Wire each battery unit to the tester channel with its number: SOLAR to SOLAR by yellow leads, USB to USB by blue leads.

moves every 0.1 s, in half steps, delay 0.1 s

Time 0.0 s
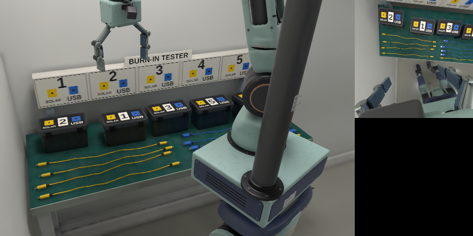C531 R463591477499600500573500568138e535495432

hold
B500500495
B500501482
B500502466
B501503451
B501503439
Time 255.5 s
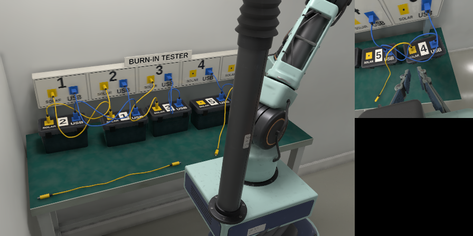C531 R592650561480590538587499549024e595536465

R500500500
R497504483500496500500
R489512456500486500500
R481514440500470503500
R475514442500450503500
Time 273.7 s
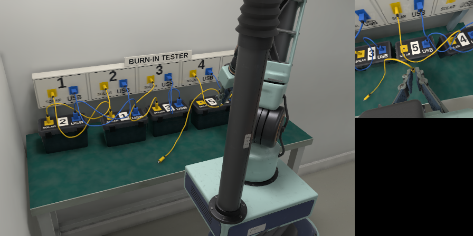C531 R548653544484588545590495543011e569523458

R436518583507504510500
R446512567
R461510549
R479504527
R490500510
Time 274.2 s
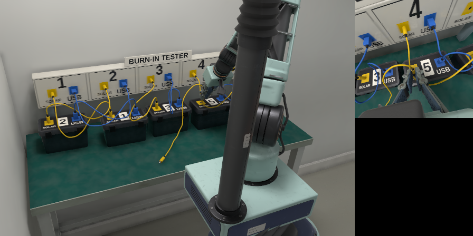C531 R534657562478583552592500539011e568531474

hold
R497500500
hold
hold
R501502499
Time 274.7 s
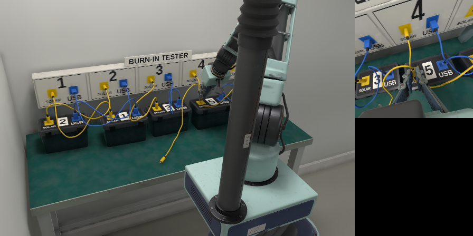C531 R533657564478582552592499539011e567532475

R501508499501498501500
R501512499
R501512501
R500510500
R500512500
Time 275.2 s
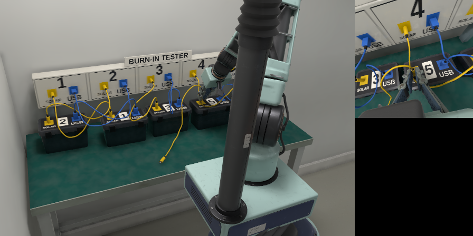C531 R533659564477582553592500540011e570533477

R501514499499500501500
R500516500
R500518500
R499522499
R500526497
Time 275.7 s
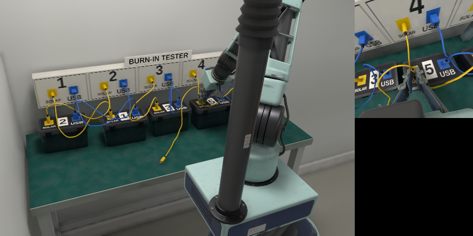C531 R533662564477582553592500540010e572535479

R500528497
R500530497
hold
R500522497
R500510497
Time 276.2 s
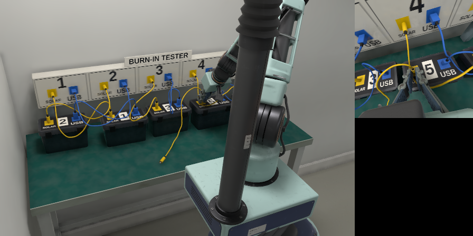C531 R533663564477580555592500540010e574537480

R500502497
R500496497
R500494497
hold
hold
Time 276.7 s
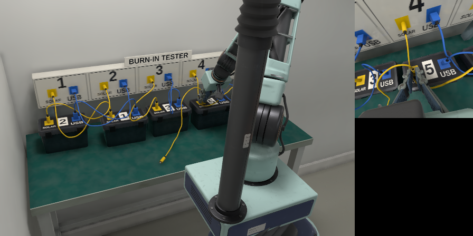C531 R533663564477582552592501540010e571535479

R500494497500500500513
hold
hold
hold
R501496496
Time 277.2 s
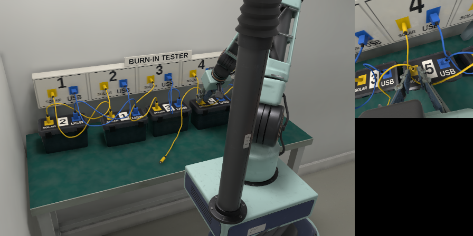C531 R533662563477582552592501540024e571535478

R508478477
R519458457499500499500
R530452434489500495500
R531460422479498490500
R527470429479500490500
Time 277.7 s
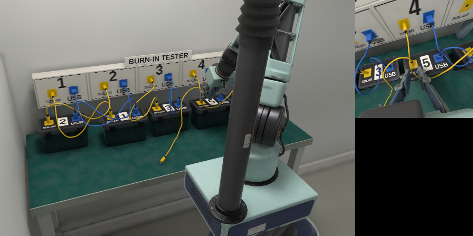C531 R537655555478584549592500540024e569528468

R523480444483500492500
R515492467
R507498490496500499500
hold
hold
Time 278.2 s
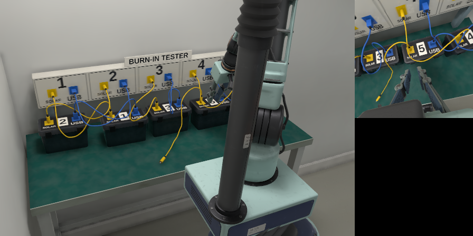C531 R542650543483590539592500540024e560522457

hold
R499502496500498500500
R494508472500490500500
R491512446500476500500
R486512442500456500500e531498485
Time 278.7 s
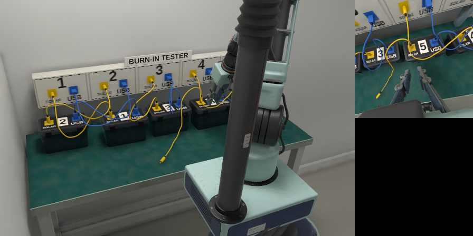C531 R541651539481591538589500545024e561522456

R482510455501442501500
R480510466500434503500
R478508471499432501500
R474506472499434501500
R468506472500432503500
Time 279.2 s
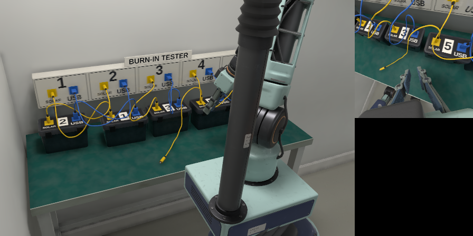C531 R537653529465590524557500582024e571523456

R467506474500434503500
R464506474501434501500
R460506472501434501500
R459506474500434500500
R454508475500434500500
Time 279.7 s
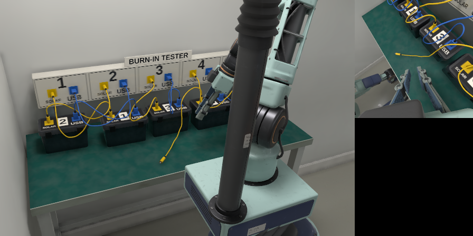C531 R526655520456590496491500600024e577528465

R449508473499434501500
R444510471500434503500
R441512471501434501500
R439518469501434501500
R434528467500436500500
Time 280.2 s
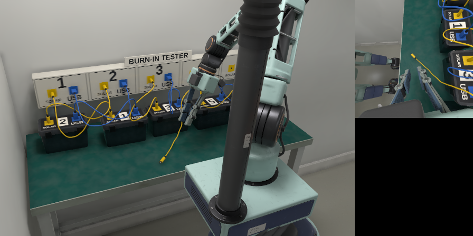C531 R512658513467590471434500575024e574536478

R433548466499442501500
R434568467500450503500
R451582475501472501500
R470586485
R484576490
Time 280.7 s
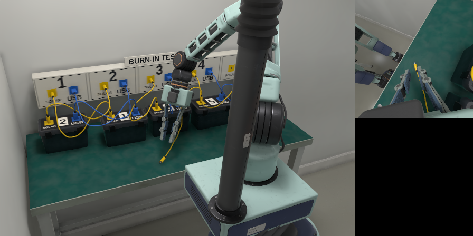C531 R496675504481589459409500542024e561549496

R493554496
R496528499
hold
hold
R501498501500500500500
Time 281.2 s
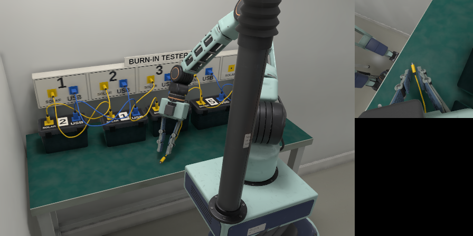C531 R494685504481590460409499542024e558557501

hold
R500500500
R500502497
R499510496501500499500
R498520493
